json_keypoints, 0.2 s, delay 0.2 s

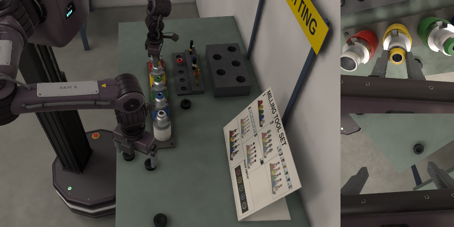R 453 -359 310, -1 0 -100, 98 -20 -1, 110. L 341 225 160, 0 0 -100, 7 -100 0, 32. Base. Camera 696 -850 1174, -17 61 -78, 97 25 -1
{"right": {"points": [454.4, -358.9, 430.4, 389.6, -346.0, 310.9, 517.0, -372.1, 309.8]}, "left": {"points": [340.5, 225.4, 280.0, 342.7, 199.7, 160.0, 339.1, 251.2, 160.0]}, "base": [0.0, 0.0, 0.000]}

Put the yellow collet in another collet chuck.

{"right": {"points": [454.4, -358.9, 430.8, 389.6, -345.8, 311.4, 516.9, -372.0, 310.2]}, "left": {"points": [339.5, 225.5, 279.5, 342.1, 192.2, 159.5, 337.5, 258.7, 159.6]}, "base": [0.1, 0.0, 0.000]}
